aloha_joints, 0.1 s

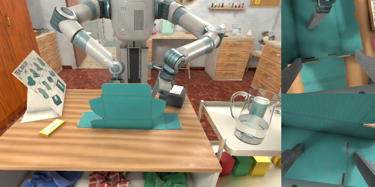R joints 88 12 -125 87 69 -52 88, 669 -50 17, 29 0 -96, 0 -100 0, 124. L joints 73 31 -85 80 95 -76 -45, 640 128 92, -15 -29 -94, -99 3 15, 128. Torso joints 702. Base. Camera 1380 72 547, -88 -1 -47, -1 100 1
[1.267, 0.542, -1.492, 1.390, 1.652, -1.333, -0.779, 1.00, 1.531, 0.217, -2.185, 1.514, 1.202, -0.902, 1.531, 0.97, 0.702, 0.000, 0.000, 0.000]

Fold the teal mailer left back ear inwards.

[1.255, 0.569, -1.521, 1.460, 1.605, -1.275, -0.740, 0.94, 1.504, 0.206, -2.194, 1.481, 1.205, -0.890, 1.519, 0.97, 0.700, 0.000, 0.000, 0.000]
